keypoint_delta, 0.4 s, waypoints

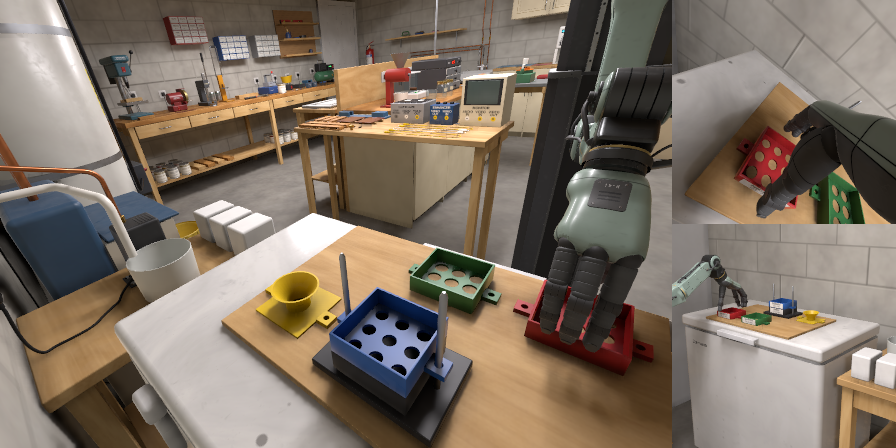R 302 309 310, 0 100 0, -65 0 -76, 115, tips 20 -13 148, 28 123 150, 5 125 150, -16 126 145. Camera 373, -5 46 88, 100 10 0

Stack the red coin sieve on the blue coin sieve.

R500527500493500491506500507t499506501i500495500m500495500r500495500
